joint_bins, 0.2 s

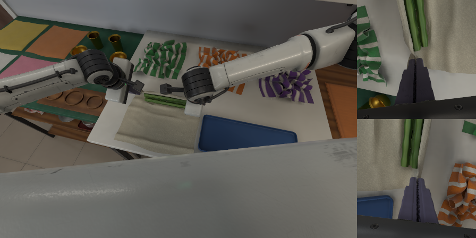R joints 85 25 -109 114 -129 84 27, 460 -109 843, 44 -15 -89, 84 -30 46, 2. L joints 66 39 -84 105 49 -69 -39, 532 120 843, 43 -14 -89, -84 30 -45, 2. Torso joints 376. Base. Head -6 62. Camera 134 -7 1326, 47 -5 -88, -10 -99 0

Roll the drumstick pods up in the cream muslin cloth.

126 124 123 135 115 136 141 3 121 137 127 142 110 135 139 0 128 128 128 128 128 128
